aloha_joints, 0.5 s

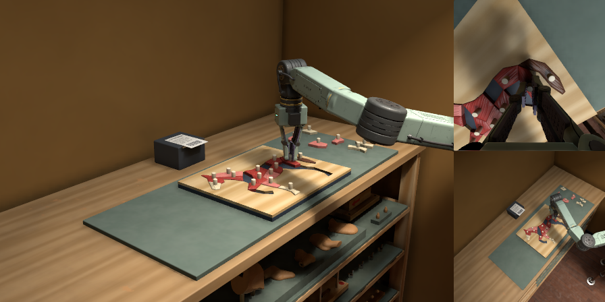R joints -68 104 82 93 76 97 14, 721 183 60, -1 0 -100, -64 -77 1, 9. Torso joints 587. Base. Camera -118 1448 617, 61 -71 -34, -76 -65 0
[-1.188, 1.807, 1.435, 1.617, 1.322, 1.700, 0.236, 0.07, 0.587, 0.000, 0.000, 0.000]

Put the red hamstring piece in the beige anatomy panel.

[-1.186, 1.803, 1.442, 1.619, 1.327, 1.693, 0.218, 0.00, 0.587, 0.000, 0.000, 0.000]
